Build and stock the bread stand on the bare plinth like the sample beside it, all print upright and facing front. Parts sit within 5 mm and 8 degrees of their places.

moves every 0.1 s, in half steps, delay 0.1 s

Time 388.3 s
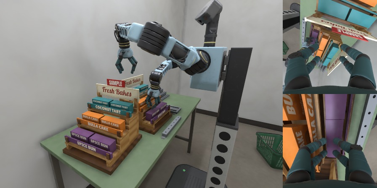C518 R522598486490599507584512447014t518485631i519515631m481515631r481485631e568525546 L482530461504597524402500518053t519535631i519466631m481466631r481535631e515491382

L504498502
hold
L506498504
hold
L504498502
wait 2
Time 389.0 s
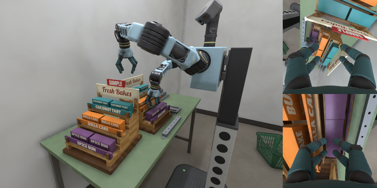C518 R522598486490599507584512447014t518485631i519515631m481515631r481485631e568525546 L482530461504597524402500518053t519535631i519466631m481466631r481535631e515491382

R502500502
R504502502
R506506504
R506508504
R506508506
R506508506
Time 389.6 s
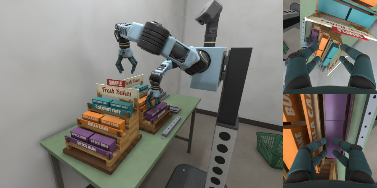C518 R523599487490599507584512447014t518485631i519515631m481515631r481485631e568526546 L482530461504597524402500518053t519535631i519466631m481466631r481535631e515491382

R506508504
R506508504498500500500
R506508504
R506508506
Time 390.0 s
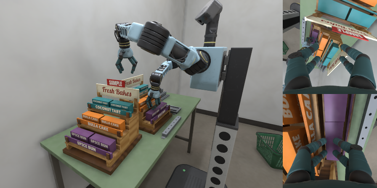C518 R523600487490599507584512447014t518485631i519515631m481515631r481485631e568527547 L482530461504597524402500518053t519535631i519466631m481466631r481535631e515491382

R506508506
R506508504
R504510502
R504510500
